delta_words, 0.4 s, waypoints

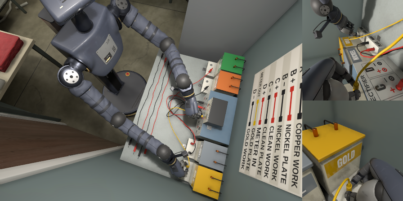R 159 905 -157, 56 83 6, 14 -2 -99, 1, tips 15 36 125, 16 58 126, 6 45 63, -10 43 56, -22 42 51. L 227 795 126, 75 61 -27, 34 0 94, 0, tips 16 -37 124, 16 -59 125, 7 -45 63, -10 -43 56, -22 -41 51. Base. Camera 975, -5 97 26, 100 5 0

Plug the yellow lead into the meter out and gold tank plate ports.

R down 2 tipright 1 close 1t502514496i502487495m500500500r500500500l501499501 L right 2 tipaway 0 close 1t500487496i502513496m500500500r500501500l501501501 B500500500
